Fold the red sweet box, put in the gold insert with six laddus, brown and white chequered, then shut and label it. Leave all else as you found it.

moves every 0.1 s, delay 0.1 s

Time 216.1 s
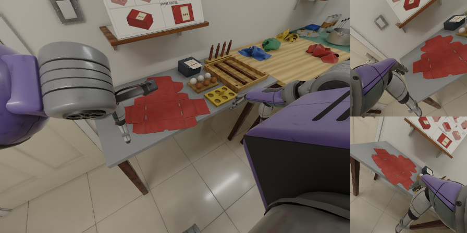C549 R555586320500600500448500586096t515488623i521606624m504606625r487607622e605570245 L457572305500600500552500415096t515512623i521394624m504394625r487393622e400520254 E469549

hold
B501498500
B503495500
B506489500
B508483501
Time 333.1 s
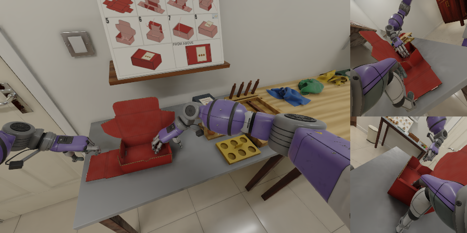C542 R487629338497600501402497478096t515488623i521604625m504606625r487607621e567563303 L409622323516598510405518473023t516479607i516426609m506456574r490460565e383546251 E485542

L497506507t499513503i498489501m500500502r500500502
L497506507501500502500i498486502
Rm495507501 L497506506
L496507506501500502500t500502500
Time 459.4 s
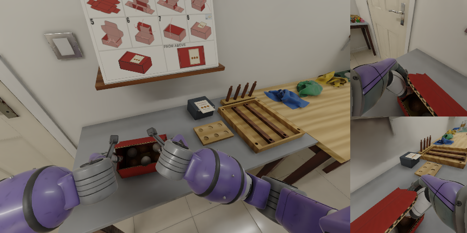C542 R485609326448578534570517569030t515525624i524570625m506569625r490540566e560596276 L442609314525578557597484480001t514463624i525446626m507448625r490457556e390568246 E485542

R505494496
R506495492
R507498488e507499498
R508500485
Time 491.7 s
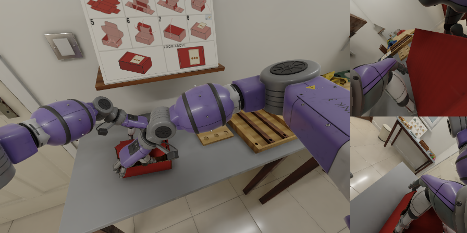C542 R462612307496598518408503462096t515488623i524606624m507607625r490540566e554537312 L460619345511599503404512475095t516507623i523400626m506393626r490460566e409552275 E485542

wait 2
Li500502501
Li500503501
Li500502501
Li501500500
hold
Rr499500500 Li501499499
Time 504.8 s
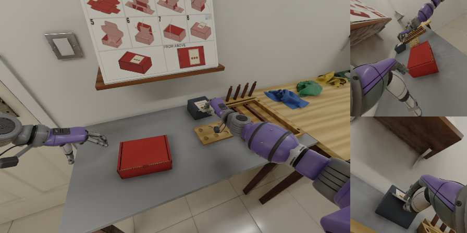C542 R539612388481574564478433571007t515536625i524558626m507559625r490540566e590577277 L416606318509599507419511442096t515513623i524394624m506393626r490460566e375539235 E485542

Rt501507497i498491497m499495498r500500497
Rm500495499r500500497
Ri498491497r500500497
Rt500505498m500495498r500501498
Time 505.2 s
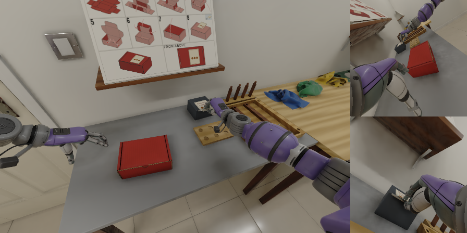C542 R539612389480574564478433571001t515541623i524556626m506557624r490540564e590577277 L416606318509599507419511442096t515513623i524394624m506393626r490460566e375539235 E485542

Rt500507498i498491497r500501498
Rt500508498m499494498
Rt501509497i498490496m499494497r500500499
R500500500499500500500t501509497m500493497r500500499
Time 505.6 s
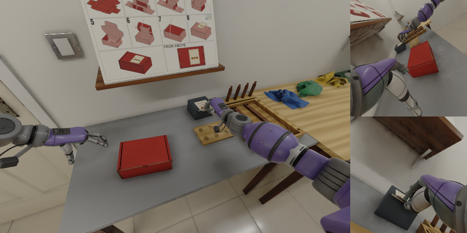C542 R539612389480574564478433571000t515541623i524556626m506556625r490541561e590577277 L416606318509599507419511442096t515513623i524394624m506393626r490460566e375539235 E485542

R500497500t501510496i498489495
R500493499t501511496i497488496m500493497r500500499
R501489499t501512496i497489496m499493497
R501485498t502513495r500501499
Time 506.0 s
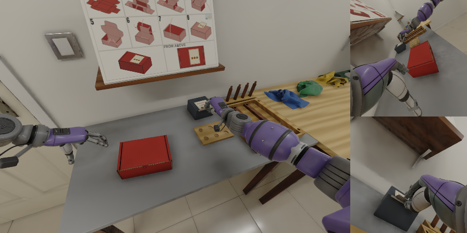C542 R539610389480574564478433571000t515542623i524554625m507555624r490541560e591575278 L416606318509599507419511442096t515513623i524394624m506393626r490460566e375539235 E485542

R500482499t503514494i498490496m499492496r500501498
R500478501t503516493m499491495
R499475500t503517493i497489495m499490495
R495470495t503518492r500500499
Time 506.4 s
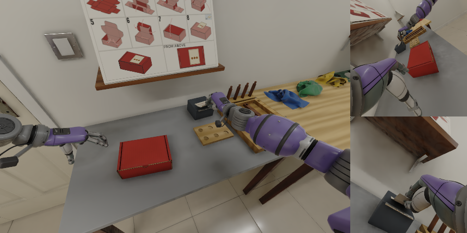C542 R539603389480574564478433571000t515543623i524552625m506554624r490542558e595570279 L416606318509599507419511442096t515513623i524394624m506393626r490460566e375539235 E485542

R488466489500501500500e511477504
R478475481t504520491i497488494m500490494e506486502
R470486474500502500500e501498501
R465491471500502500500t504521490i497487494m500489494r500501499
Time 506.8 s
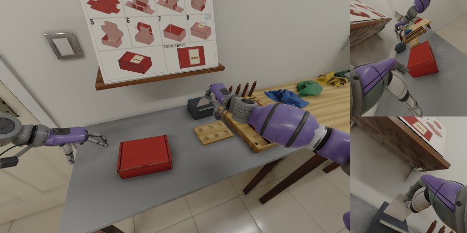C542 R534590384481574564479433571000t514543623i523552625m505554624r490542557e598562281 L416606318509599507419511442096t515513623i524394624m506393626r490460566e375539235 E485542

R465491471500502500500
R466490471500502500500
R465492470500502500500
R465493471500502500500e483513508
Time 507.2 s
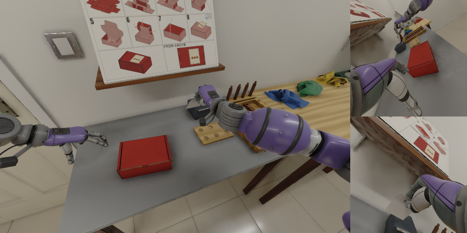C542 R519586371483574565481433572000t514543623i522552625m507553624r490543556e596565282 L416605318509599507419511442096t515513623i524394624m506393626r490460566e375539235 E485542

R466493471500502500500e480513509
R465495470500502500500e476517509
R465499471500502500500e472521508
R465503471500502500500e468523507
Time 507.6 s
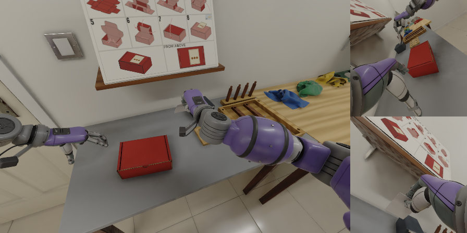C542 R504583358485574566484433572000t514543623i522552625m507553624r490543556e587572285 L416606318509599507419511442096t515513623i524394624m506393626r490460566e375539235 E485542

R465505470500502500500e465523505
R465506470500502500500e462523503
R465506471500503500500e461521501
R465507471e459519499
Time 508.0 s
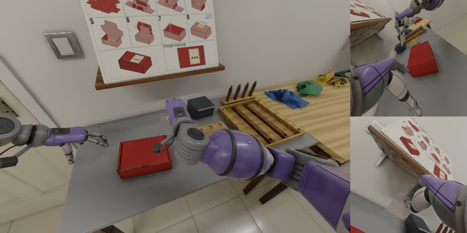C542 R487585344488574566487433573000t514543623i522552625m507553624r490543556e568584288 L416605318509599507419511442096t515513623i524394624m506393626r490460566e375539235 E485542

R466506472500502500500e459517497
R465507470499502500500e457517495
R467506472500502500500t503520491m498488493e460514494
R480503483
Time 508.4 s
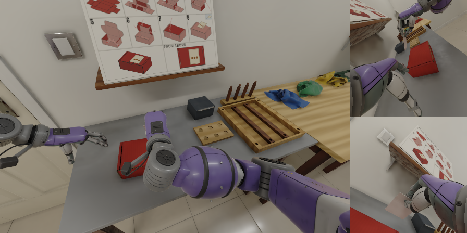C542 R474588333490574566489433573000t514543623i522552625m507553624r490543556e554589286 L416606318509599507419511442096t515513623i524394624m506393626r490460566e375539235 E485542

R494501494
R500500500499500500500
hold
hold
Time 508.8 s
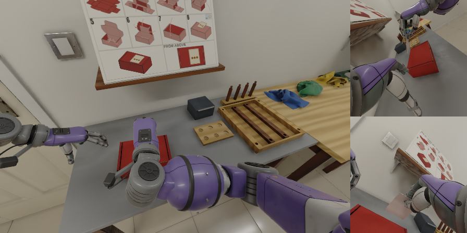C542 R468588328490574566490433574000t514543623i522552625m509553623r490543556e548591285 L416605318509599507419511442096t515513623i524394624m506393626r490460566e375539235 E485542

hold
R501509501 L508500503500501501500t500491502i500509501m500506500
R501517502 L516500506499503502500t500485502i500514501m500512500
R501518502t504521491m496487493 L519499508499504502500t500486502i500514501
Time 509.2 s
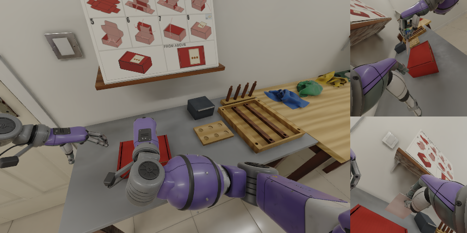C542 R468590328490575566490433574000t514543623i522552625m509553623r490543556e548592285 L417606319509599507419511443096t515511623i524397625m506395626r490460566e376539236 E485542

R501514500 L519499508499503502500t500491500i500512500m500511500
R501510497 L519499508499503501500i500512500m500511500e507496517
R501508495 L519499508499504501500i500511500m500511500
R501508493 L519500508499504502500t500499498i500512500m500512500
